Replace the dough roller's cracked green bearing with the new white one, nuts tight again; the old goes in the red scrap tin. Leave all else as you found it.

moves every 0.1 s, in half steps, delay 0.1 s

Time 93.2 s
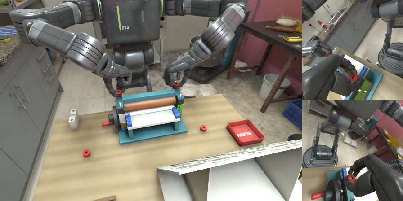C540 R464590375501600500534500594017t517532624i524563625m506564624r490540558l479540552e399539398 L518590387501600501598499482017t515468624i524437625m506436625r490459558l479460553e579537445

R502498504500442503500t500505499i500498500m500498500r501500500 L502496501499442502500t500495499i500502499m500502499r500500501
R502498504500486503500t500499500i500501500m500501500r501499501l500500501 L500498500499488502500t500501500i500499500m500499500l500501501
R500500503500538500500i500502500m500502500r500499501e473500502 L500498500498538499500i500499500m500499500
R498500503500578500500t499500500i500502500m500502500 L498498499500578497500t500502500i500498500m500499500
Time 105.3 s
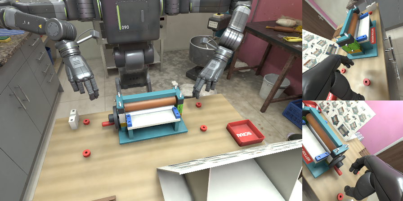C540 R441589376500600500554500416039t515519624i523574625m506574625r490541566l478540559e351535425 L549606399500600500568500573086t515504624i524403626m507403625r490459566l479461559e601540482

R608454499500520500500e601450425 L505452496500466500500
R613464499500522500500 L505450494500464500500
R614478498500522500500 L505452494500464500500
R616490499500522500500 L506452492500464500500
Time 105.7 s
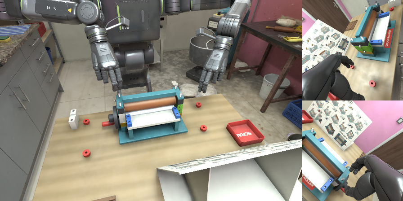C540 R465581375500600500540500408039t515519624i523574625m506574625r490541566l478540559e373525410 L551596397500600500547500588086t515504624i524403626m507403625r490459566l479461559e601534484

R613504499500520500500e630486457 L508454489500466500500
R603518499498518499500e620494470 L507456488500468500500
R574536501498516499500 L508458486500468500500
R542548501498512499500 L507466488500472500500
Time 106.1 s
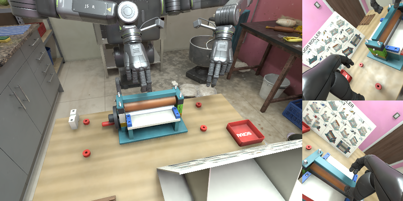C540 R489583375500600500526500403039t515519624i523574625m506574625r490541566l478540559e400522400 L553587395500600500523500597086t515504624i524403626m507403625r490459566l479461559e601530485

R514546501498508499500 L502480491501484498500
R502538501 L497490498
R496522502
R496506502500498500500
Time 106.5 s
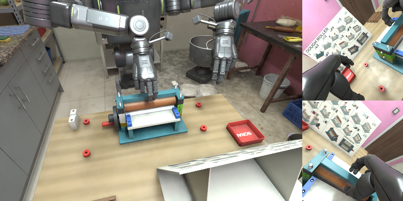C540 R492593375500600500521500402039t515519624i523574625m506574625r490541566l478540559e409527398 L554583393500600500513500599086t515504624i524403626m507403625r490459566l479461559e600528483

hold
R499498502
hold
hold
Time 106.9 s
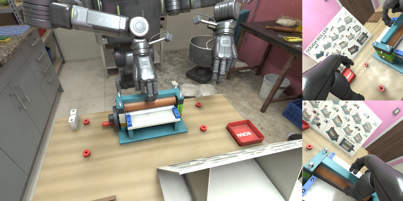C540 R492593375500600500522500402039t515519624i523574625m506574625r490541566l478540559e409528398 L554584393500600500513500599086t515504624i524403626m507403625r490459566l479461559e600528483

L494498501
R494498501 L493498500
hold
hold
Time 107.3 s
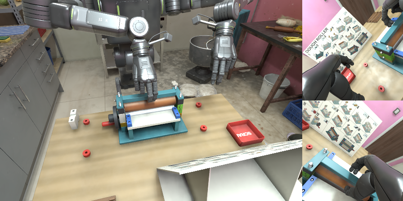C540 R492593375500600500522500402039t515519624i523574625m506574625r490541566l478540559e408528398 L553584393500600500513500599086t515504624i524403626m507403625r490459566l479461559e600528483

hold
Rt500505500i500496500m500496500
hold
Rt500505500i500496500m500496500
Rt500504500i500496500m500496500
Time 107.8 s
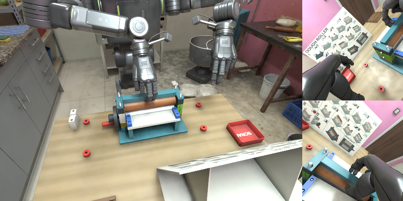C540 R492593375500600500522500402032t515524624i523570625m506571625r490541566l478540559e408528398 L553584393500600500513500599086t515504624i524403626m507403625r490459566l479461559e600528483

Rt500504500i500496500m500496500
Ri500496500m500496500
Rt499504500i500496500m500496500
Rt499504500i500501500m500496500
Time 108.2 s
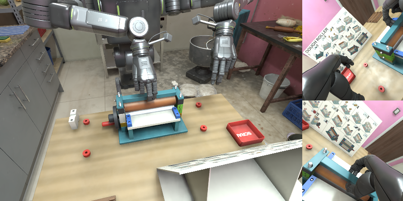C540 R492593375500600500522500402023t516528624i523566625m506566625r490541566l478540559e408528398 L553584393500600500513500599086t515504624i524403626m507403625r490459566l479461559e600528483

Rt500504500m500501500
Rt500499500i501500500m499500500
Rt501511497i500493499m500494498r500500499l501500499
R497498500t503523491i498487496m499488495r500500497l501500498
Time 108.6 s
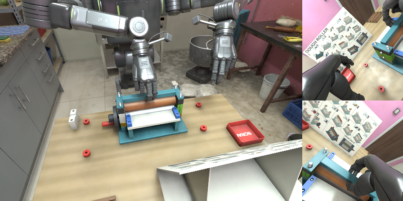C540 R492593375500600500522500402021t515530624i524566625m506566625r490541566l478540559e408528398 L553584393500600500513500599086t515504624i524403626m507403625r490459566l479461559e600528483

Rt504533485i497483494m499483493l501500497
Rr500500497
Rr500500497l500500498
Rl500500498
R497490500r500500497l500501498
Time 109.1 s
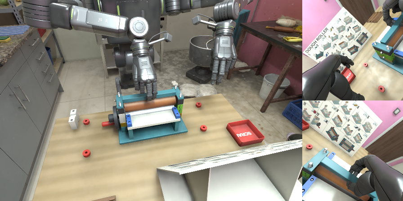C540 R492593375500600500522500402016t515533624i523564625m505564625r490540561l479540556e408528398 L554584393500600500513500599086t515504624i524403626m507403625r490459566l479461559e600528483

R497480500
R497470500r500501497l500501498
R496466502e501476506
R496464502
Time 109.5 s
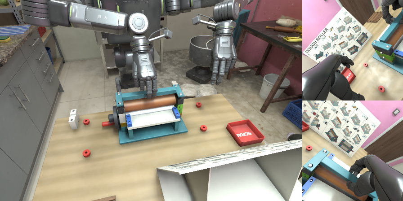C540 R492589374500600500522500402016t515533624i523564625m505564625r490541558l478541553e408526398 L553584393500600500513500599086t515504624i524403626m507403625r490459566l479461559e600528483

R496466502t503530486i498483494m500483492r500501498l500501498
R494472501
hold
hold
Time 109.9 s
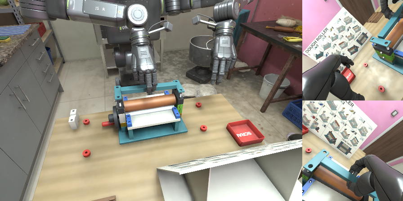C540 R492584375500600500522500402016t515533624i523564625m506564625r490542556l478542551e407522399 L553584393500600500513500599086t515504624i524403626m507403625r490459566l479461559e600528483

hold
hold
R499496502
R495488496t502526489i499486495m499486493r499501500
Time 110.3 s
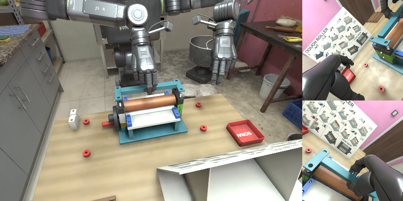C540 R492584375500600500522500402016t515533624i523564625m506564625r490542556l478542551e408522399 L554584393500600500513500599086t515504624i524403626m507403625r490459566l479461559e600528483

R486474485t502523491i499487496m499487494
R472470467t501520492i499489496m500488495
R458484443t501519493i499490497m500489496
R446502422t501518494m500490496
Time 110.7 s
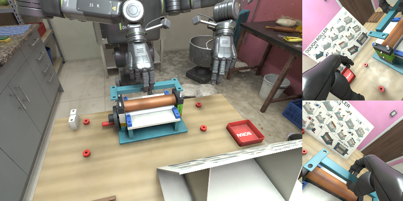C540 R489580369500600500522500402016t515532624i524564625m506564625r490543556l478542551e405522400 L554584393500600500513500599086t515504624i524403626m507403625r490459566l479461559e600528483

R440522413t501518494i499491498
R440536413t501517494i499492498e467528500
R442546417m500491496e476530499
R443554422e478536499
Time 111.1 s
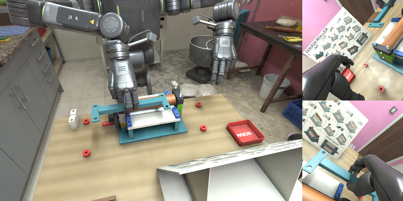C540 R477586350500600501522501402017t514532624i524564625m506564625r490543556l478542551e397527400 L553584392500600500513500599086t515504624i524403626m507403625r490459566l479461559e600528483

R446562425t501516495e488544496
R448570429m499491496e496544495 L498498503
R455578436t502516495
R461584446i498493498
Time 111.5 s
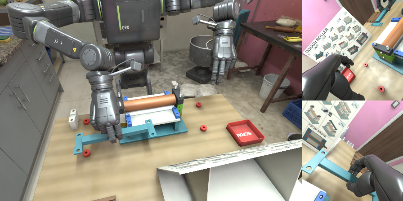C540 R466601333500600501522501402017t514532624i524563625m507564625r490543556l478542551e394536399 L553584393500600500513500599086t515504624i524403626m507403625r490459566l479461559e600528483

R470594457
R480588470
R490572487e521538496
R497550498
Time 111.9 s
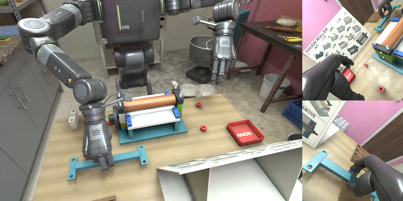C540 R460621324500600501522501402017t515532624i523564625m506564625r490543556l478542551e397548398 L553584393500600500513500599086t515504624i524403626m507403625r490459566l479461559e600528483

R500532500
R499524502t501509498i500496499m500495499
Rt500501500i500499500m500499500
Rt500499500i500501500m500501500
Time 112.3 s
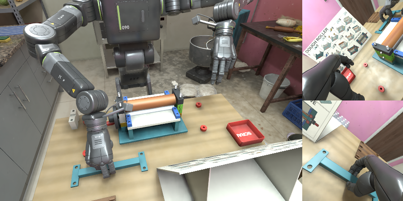C540 R460628324500600500522500402018t515531624i524564625m506564625r490543556l478542551e399552398 L553584393500600500513500599086t515504624i524403626m507403625r490459566l479461559e600528483

Rt500499500i500502500m500502500
Rt500499500i500502500m500502500
Rt500498500i500503500m500503500
Rt500491500i500508500m500508500r500498502l500499501
Rt500491500r500499504l501498505
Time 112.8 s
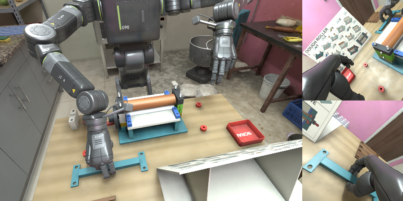C540 R460628324500600500522500402023t514529624i524566625m506567625r490543556l478542551e399552398 L553584393500600500513500599086t515504624i524403626m507403625r490459566l479461559e600528483

Rm500505500l500499503
Ri500502500m500502500r500499506l501499506
hold
Rr500499505
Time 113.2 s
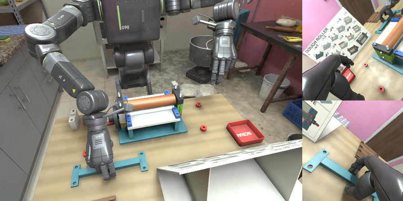C540 R460628324500600500522500402038t514520624i524574625m506574625r490541561l478540555e399552398 L553584393500600500513500599086t515504624i524403626m507403625r490459566l479461559e600528483

Rr500500502
Rr500500502l500499501
hold
hold
R499474502t501495500i500505500m500505500 L476496495500494500500
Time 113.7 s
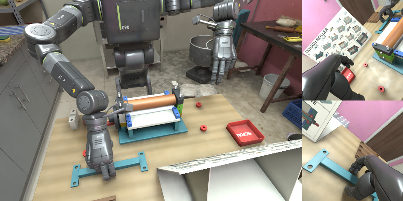C540 R460628324500600500522500402039t514520624i524574625m506574625r490540566l478539559e399552398 L553584393500600500513500599086t515504624i524403626m507403625r490459566l479461559e600528483

R499448504t501489500i500510500m500510500 L451496486500488500500
R498424506t500485500i500515500m500515500 L425496476500480500500e466470429
R497410510t500483500i500517500m500517500 L408498469500476500500e452466411
R499398522t500486500i500513500m500513500 L398502466498474499500e437470400
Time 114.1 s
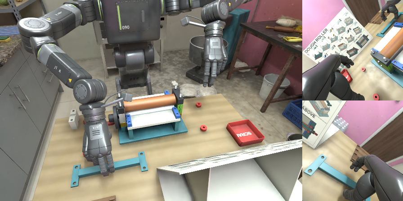C540 R460616325500600500522500402065t515507625i524587626m506587625r490540566l478539559e396548398 L542583388500600501502499600086t515504624i524403626m507403625r490459566l479461559e596525474

R504394535e474440508 L397510468498472499500e428480399
R506400552e473442512 L413520472500474500500e430492410
R508408563e471448516 L434528481499480502500e442502431
R510422577e470456517 L463538490499488502500
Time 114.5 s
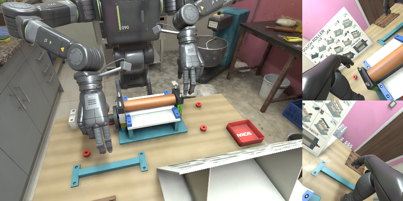C540 R461595333500600500522500402086t515496624i524597626m506597625r490540566l478539559e390535400 L522587381500600501483499599086t515504624i524403626m507403625r490459566l479461559e582520453

R513438590e472464517 L487544498500494500500
R516454602e475468516 L499542502
R517474605e480478513 L503534502
R515504601e487492508 L500520503
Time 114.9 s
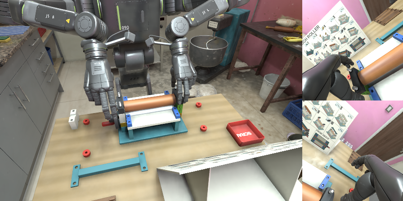C540 R463583353500600499522499402086t515496624i524597626m506597625r490540566l478539559e383527404 L519596380500600501479500598086t515504624i524403626m507403625r490459566l479461559e577523446

R511532586e494506501 L499504502
R507550558e501516496
R504556528
R503554510
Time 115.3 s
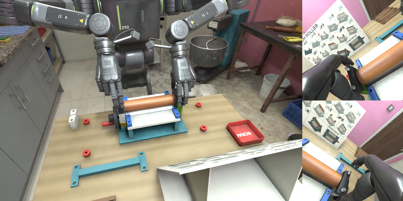C540 R465590368500600499522499402086t515496624i524597626m506597625r490540566l478539559e382527405 L519598380500600500479500598086t515504624i524403626m507403625r490459566l479461559e577525446

R500542503
R499522502
hold
hold
